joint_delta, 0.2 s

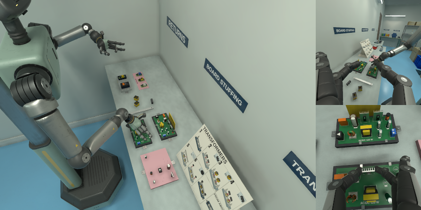R joints 10 29 -52 99 5 -63 143, 514 -128 46, 54 -1 -84, 0 -100 1, 25, tips 0 -22 144, 23 83 144, 0 20 147, -23 78 145. L joints -18 51 29 109 -69 44 123, 429 294 409, 33 -94 -9, -94 -33 -1, 39, tips 0 29 145, 23 -99 132, 0 -28 146, -23 -99 132. Torso joints 909. Base. Camera 346 -901 1125, 22 64 -73, 94 -33 0

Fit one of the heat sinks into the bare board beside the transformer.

R497501503504496496499485t500508498i500505496m500487496r500500500 L500500500500500500501501t500501500i500496496m500500500r500496496 B500500500
